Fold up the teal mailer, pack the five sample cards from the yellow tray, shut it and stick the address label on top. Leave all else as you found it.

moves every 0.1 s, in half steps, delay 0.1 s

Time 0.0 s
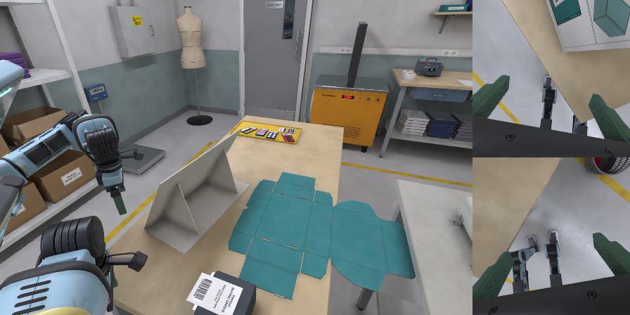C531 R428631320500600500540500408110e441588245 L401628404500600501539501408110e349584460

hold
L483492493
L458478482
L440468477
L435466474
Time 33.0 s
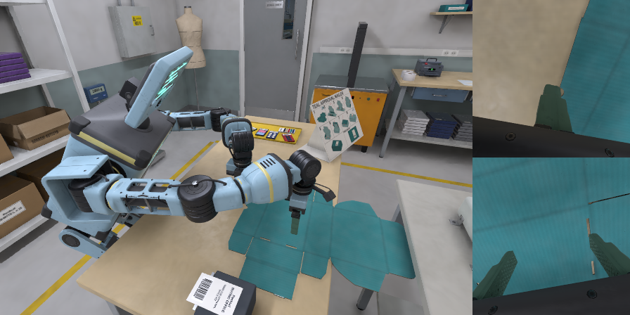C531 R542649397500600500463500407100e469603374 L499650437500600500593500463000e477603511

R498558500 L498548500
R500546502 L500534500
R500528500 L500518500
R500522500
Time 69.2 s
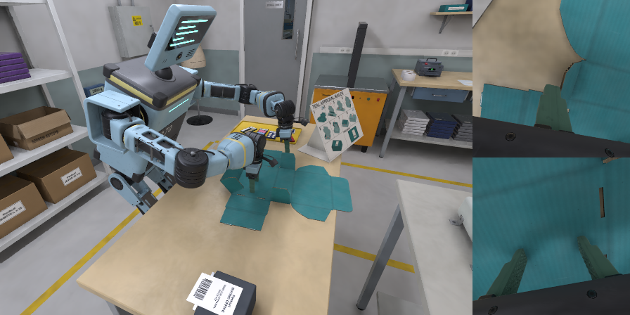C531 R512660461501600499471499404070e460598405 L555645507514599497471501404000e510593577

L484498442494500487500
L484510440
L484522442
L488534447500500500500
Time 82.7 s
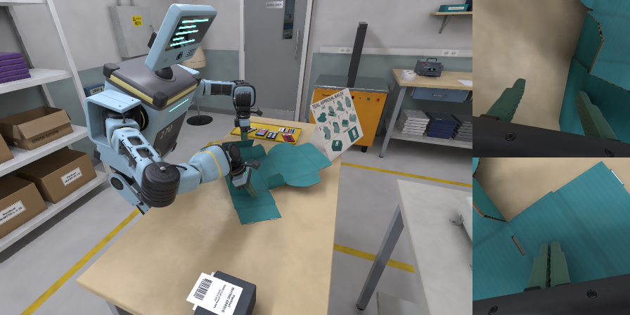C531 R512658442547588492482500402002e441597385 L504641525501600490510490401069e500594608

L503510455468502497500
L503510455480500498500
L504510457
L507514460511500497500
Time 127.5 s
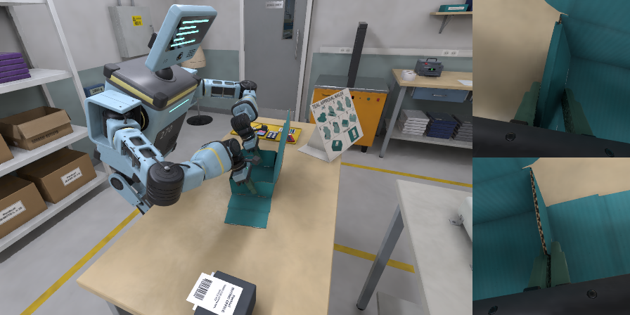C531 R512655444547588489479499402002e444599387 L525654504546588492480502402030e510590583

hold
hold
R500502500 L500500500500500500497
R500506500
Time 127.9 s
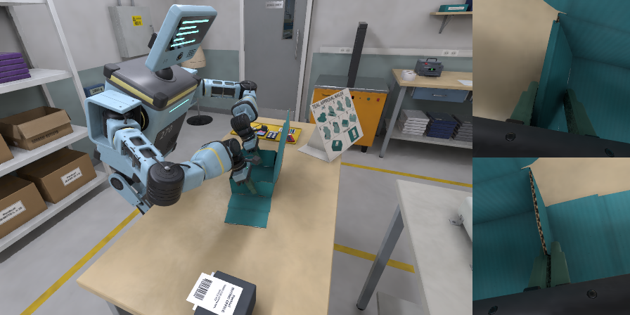C531 R512655445546588489480499402002e444599387 L524654504546588493480503402036e510590583

R500508500
hold
hold
R500500500500500500500 L500500500500500500500
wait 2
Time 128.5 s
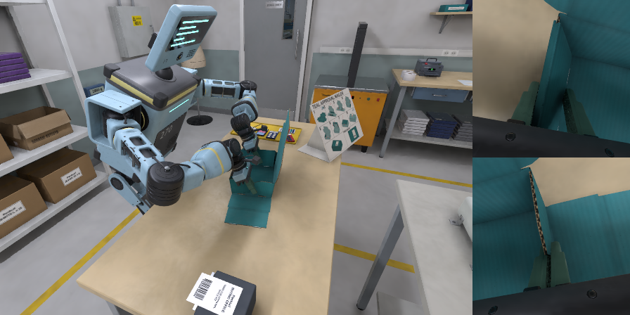C531 R512655445546588489480499402002e444599387 L524654504546588492480502402034e509591584

hold
hold
R500502500 L501500498500500500504
R500504500 L501500496
R500508500 L499502498
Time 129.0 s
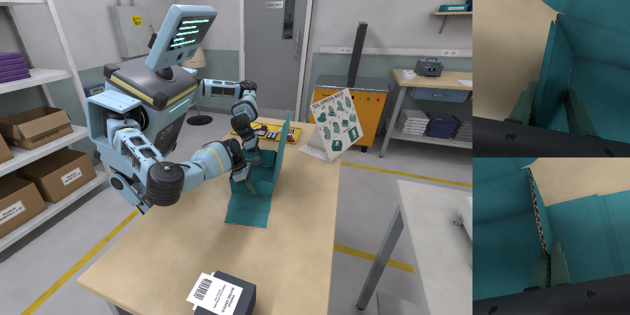C531 R512655445546588489480499402002e444599387 L524654504546588492479501402038e509590584

R500510500 L500502500502500499497
R500514500
R500516500 L499502498
hold
hold
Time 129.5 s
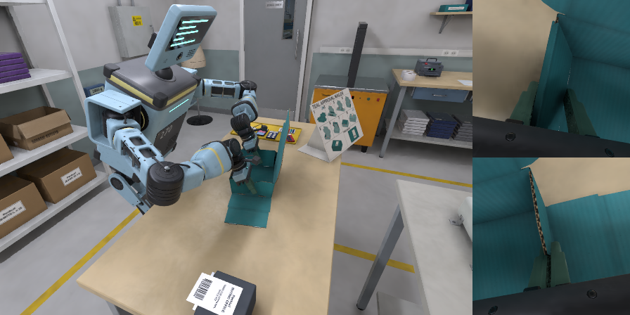C531 R512655445546588489480499402002e444599387 L524654504546588492479502402036e510590583

R500518500500500500507
hold
hold
R500518500501500502507
hold
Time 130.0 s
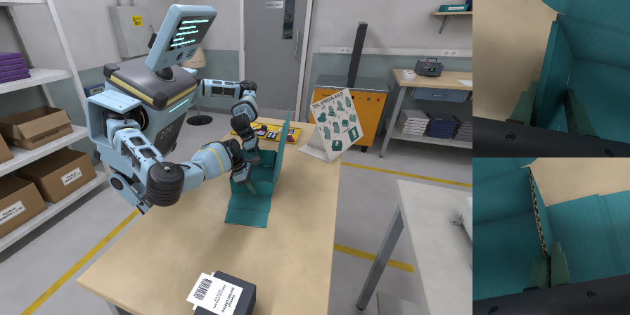C531 R513656445547588489479499402003e444599387 L524654504546588492480502402036e510590583

hold
R498514501
hold
hold
L499510498498498501497
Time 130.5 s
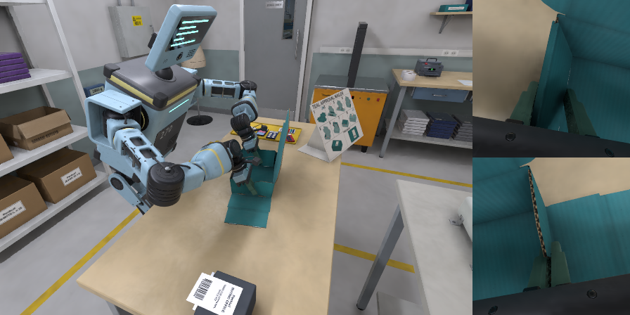C531 R513656445547588489479499402003e444599387 L524654504546588492480502402036e510590583

L499516498496496501495
L500524500
L499526498
L499524498498500501497
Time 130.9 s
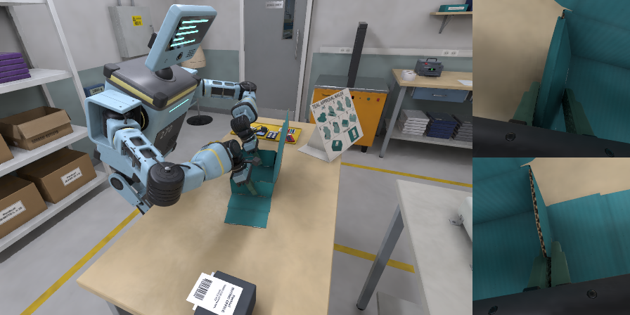C531 R513657445547588489479499402003e444599387 L524656504547588492481501402032e509592583

L500524500
L500526500498500501490
L499526498498500501490
L500526494498502501506
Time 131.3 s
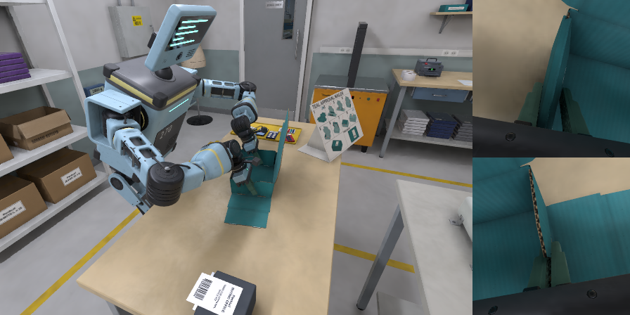C531 R513657445547588489479499402003e444599387 L525657505546588493482501402025e509592584

hold
hold
hold
R502502499500500500500 L502502499500500500500
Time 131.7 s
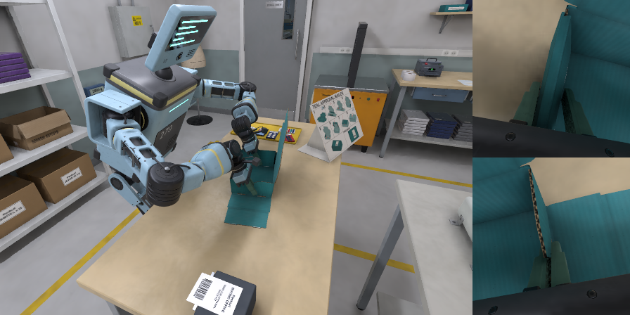C531 R513657445547588489479499402003e444600387 L524657504544589491481500402031e509593584

hold
hold
R500502500
hold
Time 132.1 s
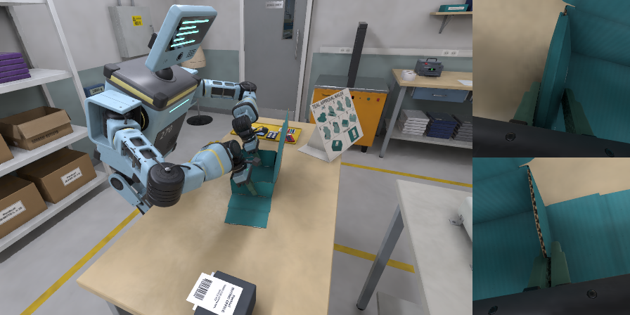C531 R513657444547588489479499402003e444599387 L524657504544590491481500402031e509592585

L502506501501498496490
L504508505500498494490
L503510511500498494469
L503512510
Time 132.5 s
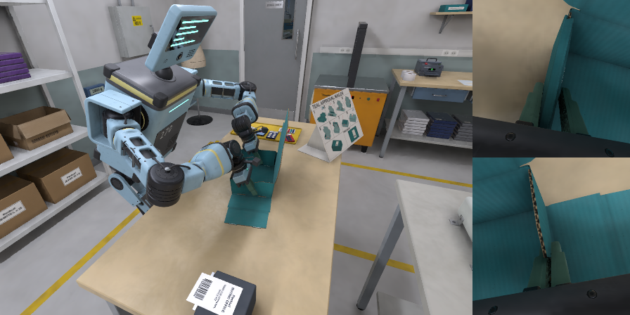C531 R513657444547588489479499402003e444599387 L525657506546589493482501402017e509592585

L502512506
hold
hold
L501514504
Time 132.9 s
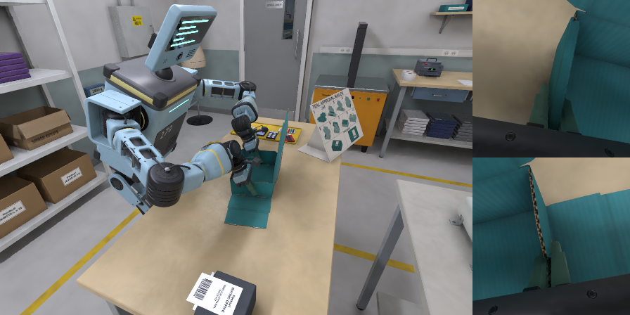C531 R513657444547588489479499402003e444599387 L525657506546589492481501402008e509592586

hold
hold
L501516504497498497507
L501520504
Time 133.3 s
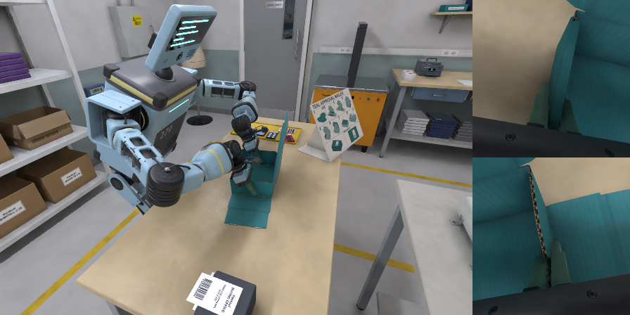C531 R513657444547588489479499402003e444599387 L525657506546589492481501402008e509592586

L501522504
L501526504499498498507
L501528504
L501530504
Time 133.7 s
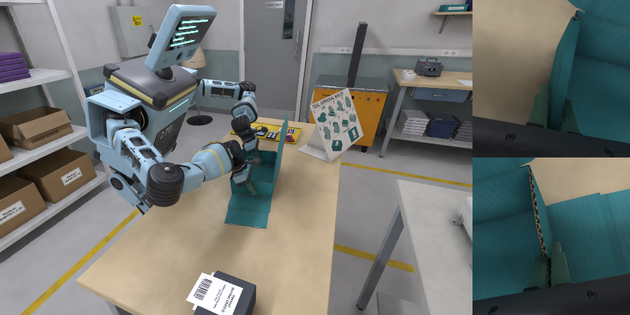C531 R513657444547588489479499402003e444599387 L525657506547588492481501402009e509592586

hold
L501530504
hold
hold
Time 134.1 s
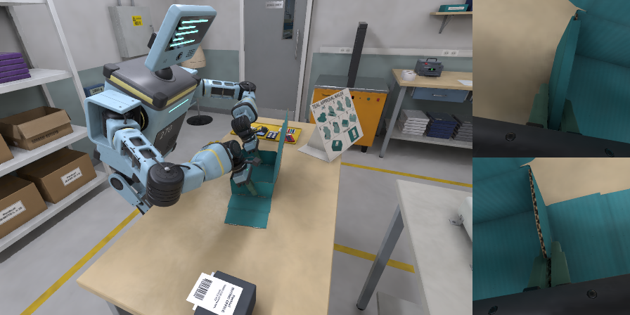C531 R513657444546588489479499402003e444599387 L525657506546588492481501402009e509592586

hold
R502502499500500500500
hold
hold
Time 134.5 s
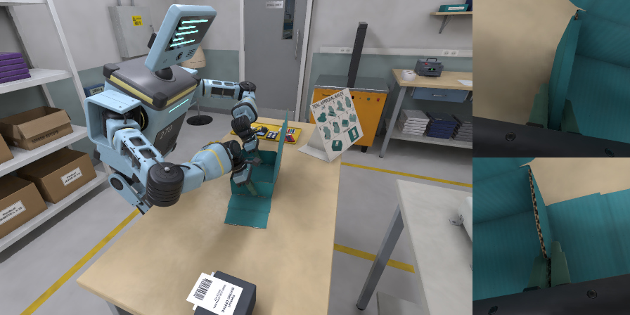C531 R513657444546588489479499402003e444599387 L525657506546588492481501402009e509593586

hold
R502502501500500500510 L501522504
R502502501500500500523 L501516504
L501510504
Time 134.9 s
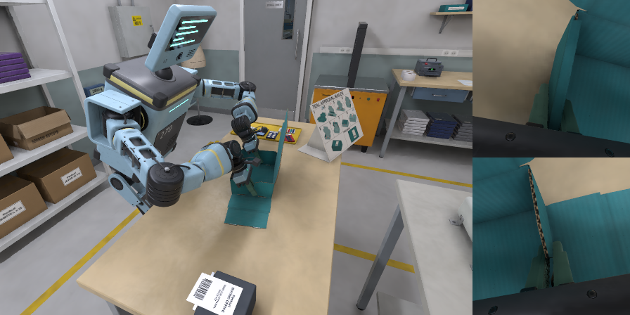C531 R513657444546588489479499402014e444599387 L525657506546588492481501402009e509593586

R500494500 L501504504
R483466505
R469436507501500502497
R473418502503498510500
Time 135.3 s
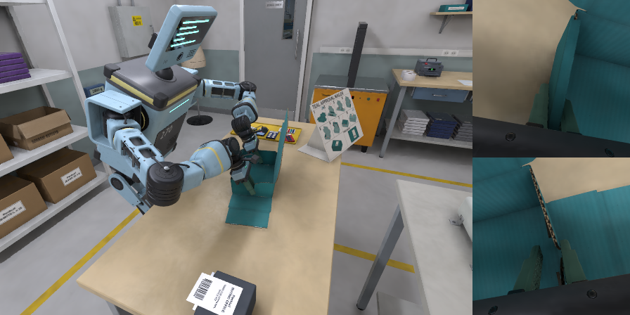C531 R510652445546588489479499402026e444598387 L525657507546588492481501402009e509592586

R491420492504498520497
R523438485506498525500
R552462484506498525497
R564494485504500520500
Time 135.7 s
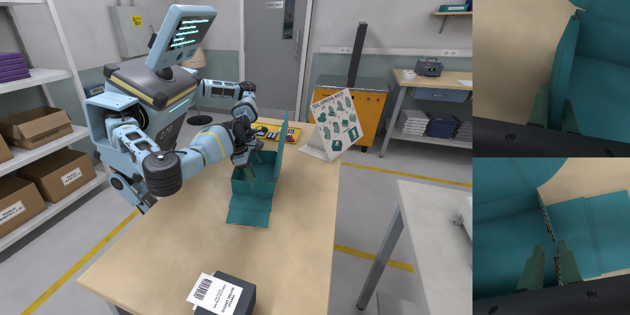C531 R511637443533594493481500402017e445589385 L525657507546588492482501402009e509592586

R561516488502500514497
R537524491
R513518496501500502497
R500516500
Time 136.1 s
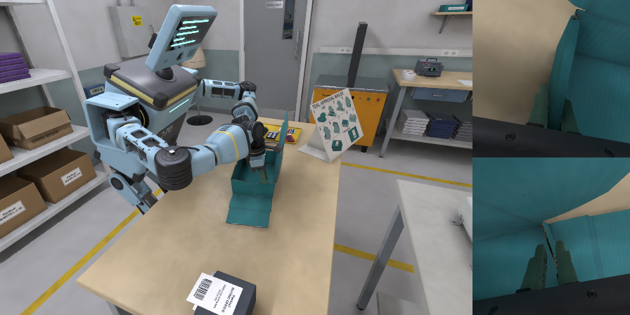C531 R521639441525597495481500402011e451588391 L525657507546588492482501402009e509592586

R498514501499500498497
R498514501
R498514501500500500497
hold
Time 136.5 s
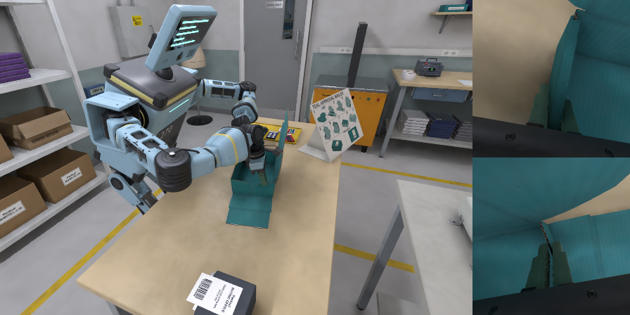C531 R521642442526597496482500402003e451590391 L525657507546588492481501402009e509592586

hold
R500512494
R498512494
R498514494
R496518495
R497520497
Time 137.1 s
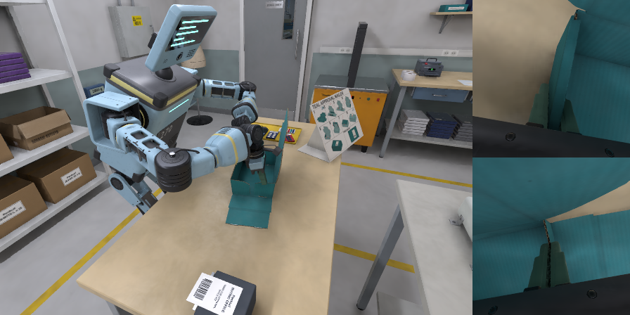C531 R521642442526597496482501402002e451590391 L525657507546588492481501402009e509592586

R495522497
R495524497
R495526497
R495526497
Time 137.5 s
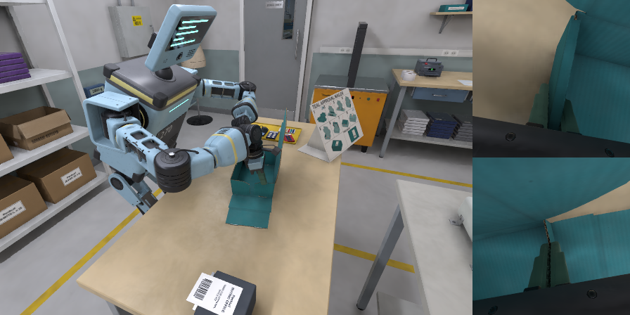C531 R520642442527596495482500402002e450590391 L525657507546588492481501402009e509592586

hold
hold
hold
R497524497
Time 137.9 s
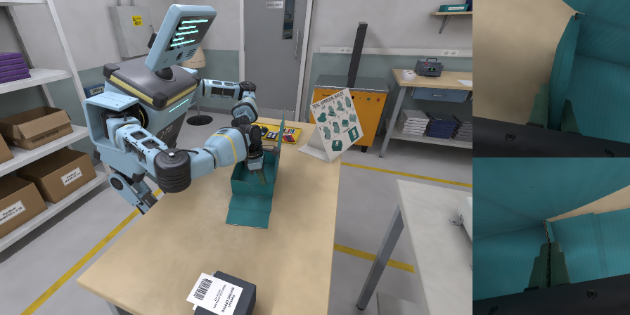C531 R520642443527596495482500402002e450590391 L525657507546588492481501402009e509592586

R495524497
R493524498
R493524498
L501508504
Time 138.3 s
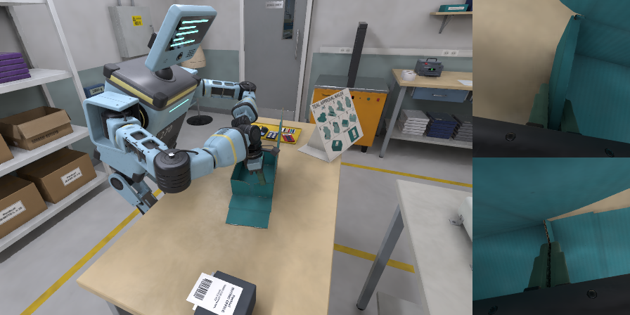C531 R520643443527596495482500402002e450591391 L525657507546588492481501402009e509592586

L501512504
L501516504
L501520504
L501524504
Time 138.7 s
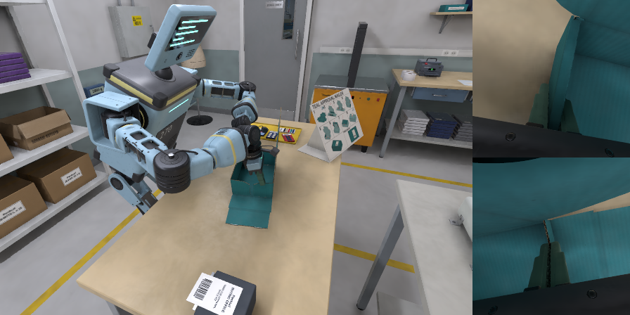C531 R519643443527596495482500402002e450591391 L525657507546588492481501402009e509592586

L501528504
hold
L501528504
hold
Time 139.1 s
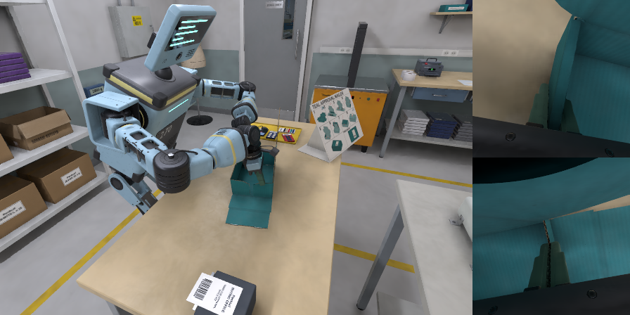C531 R519643443527596495482500402002e450591391 L525657507546588492482501402009e509593586

hold
hold
L501530504499500496508
L501532504
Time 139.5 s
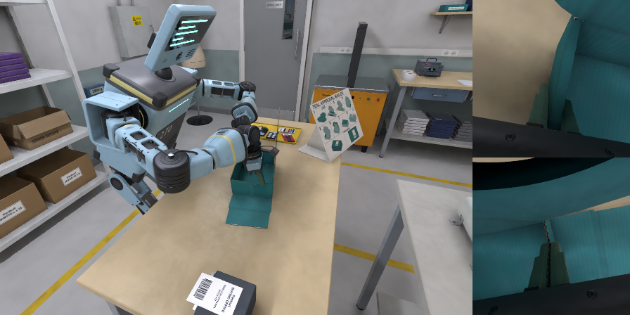C531 R519643443527596495482500402002e450591391 L525657507546588492482501402009e509593586

L501534504499500498508
L501536504
L503536503
L503538503
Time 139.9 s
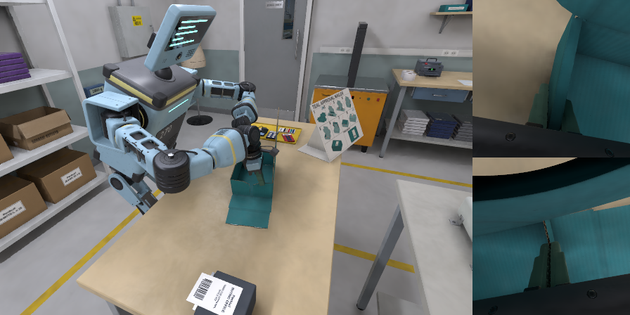C531 R519643443527596495482500402002e450591391 L525658507545589492482501402010e509593586

hold
hold
L503536503498500494500
hold
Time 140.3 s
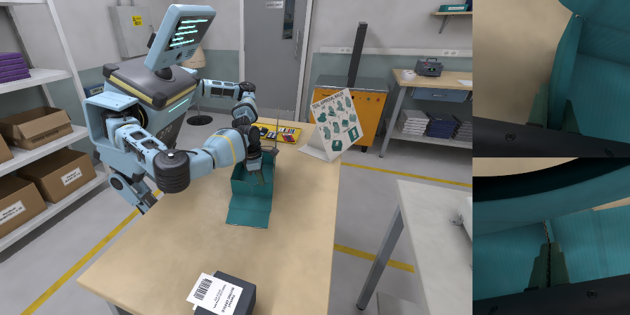C531 R519643443527596495482500402002e450591391 L525658507545589492482501402010e509593586

hold
hold
hold
hold
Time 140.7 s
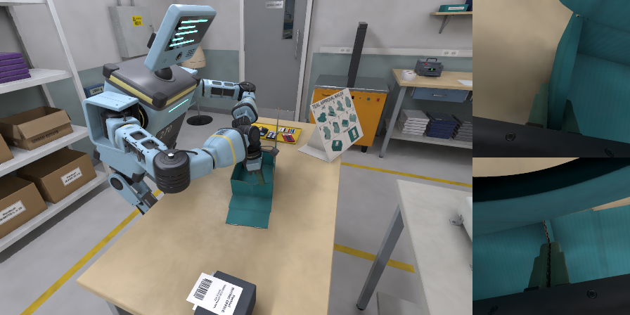C531 R519643443527596495482500402002e450591391 L525658507545589492482501402010e509593586

L503538503
hold
L503540503
L503542503
hold
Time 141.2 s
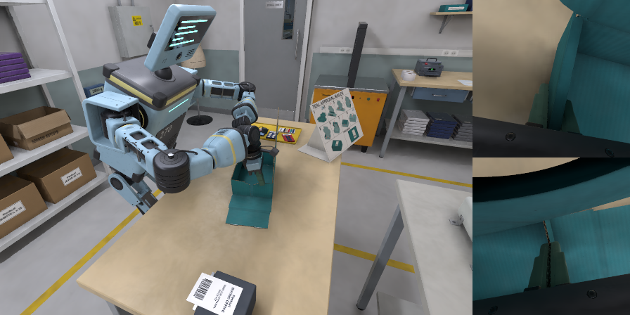C531 R519643443527596495482500402002e450591391 L525658507545589492482500402010e509593586

L505544503
hold
hold
L505544503
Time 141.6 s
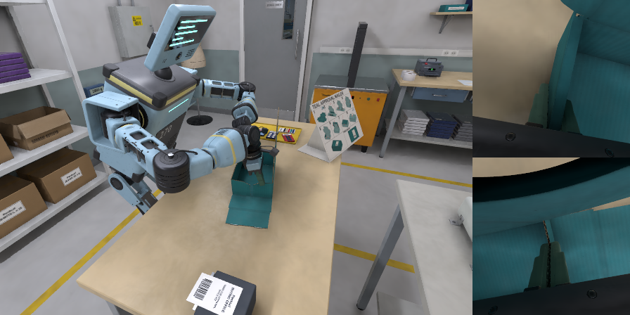C531 R519643443527596495482500402002e450591391 L525658507544589492482500402010e509593586

hold
hold
R503516497 L506546505
hold
R503514497 L506548505
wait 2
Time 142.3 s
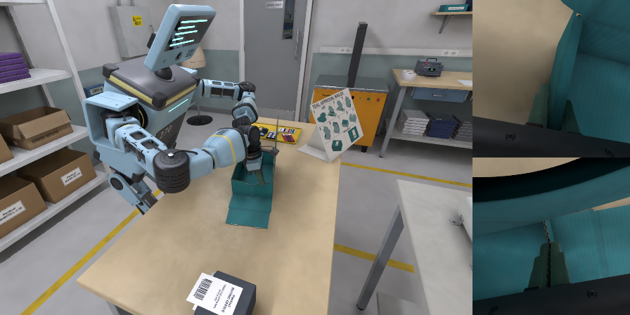C531 R519643443527596495482500402002e450591391 L525659507544589492482500402010e509593586

hold
hold
L506504498500500500500
hold
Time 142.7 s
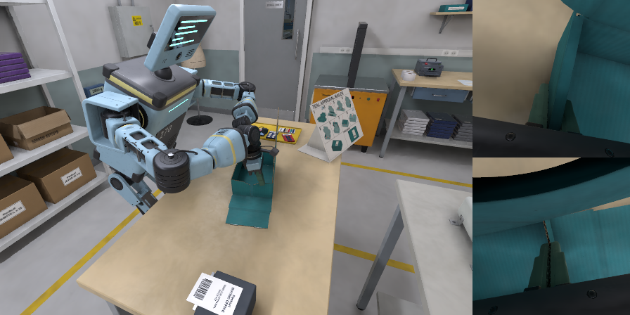C531 R519643443526596495482500402002e450591391 L525659507543590493482500402010e509593586

L508504498
hold
hold
L502502499500500500500
L502502499500500500507
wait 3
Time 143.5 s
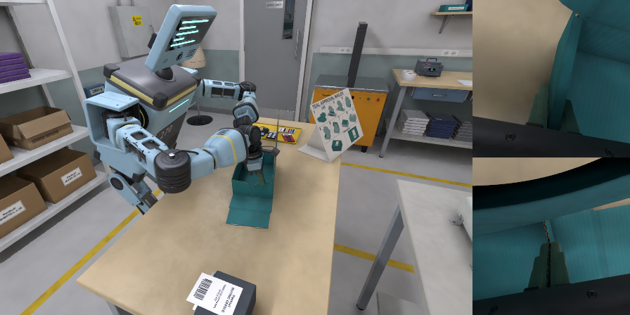C531 R519643443526596495481500402002e450591391 L525658506543590493481501402009e509593586

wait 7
L502502499500500500490
hold
L502502499500498500510
L502502499500498500509
hold
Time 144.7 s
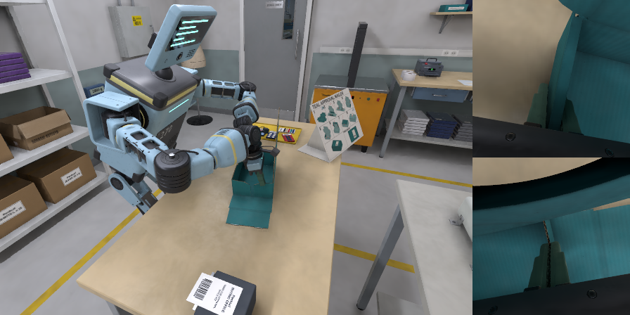C531 R519643443526596495481500402002e450591391 L525658506543590493481501402019e509593586

hold
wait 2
L500526508505500496506
L501546516510498493500
L499554517511498495500
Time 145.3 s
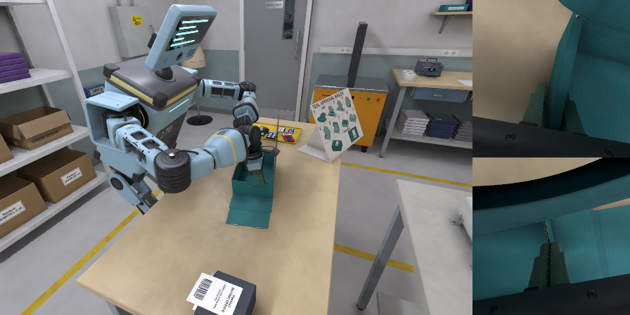C531 R519643443526596495481500402002e450591391 L525658507544590493482502402022e509593586

L498558513
L500560513
L500564513
R504504499500500500500 L504504499500500500500
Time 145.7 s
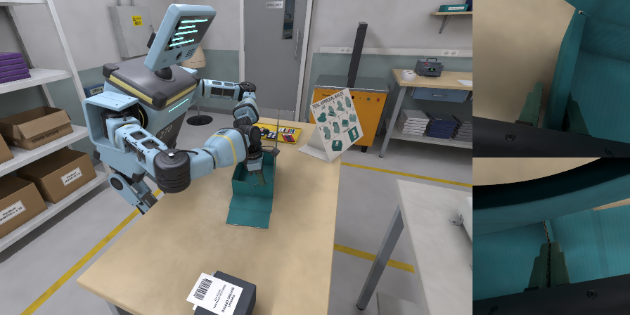C531 R519643442526596495481500402002e450591391 L525659507542591497482505402024e509593584

hold
hold
L502504501
hold
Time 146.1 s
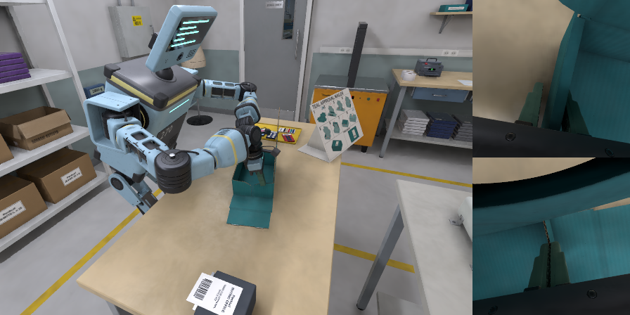C531 R520643443526596495482500402002e450591391 L526659507539592497482504402024e509593584

R502504499500500500522 L501506502498500494492
L500502500495500489500
R500502500 L501498498489500485477
R498492501 L499498498492502488500
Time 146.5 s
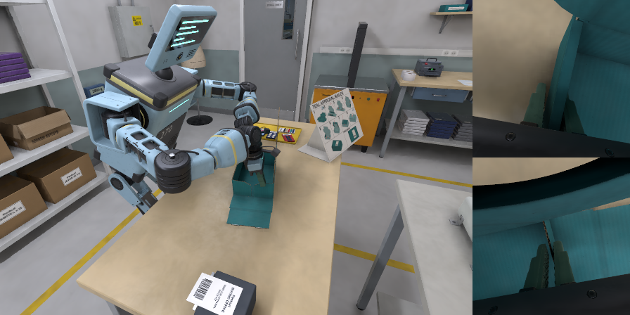C531 R520644442526596495482500402016e450591391 L526658507543590495483503402016e509593585

R496484501 L500502500496500493500
R494474500
R488468493501500502491 L500506500499500496500
R476474457501500510500
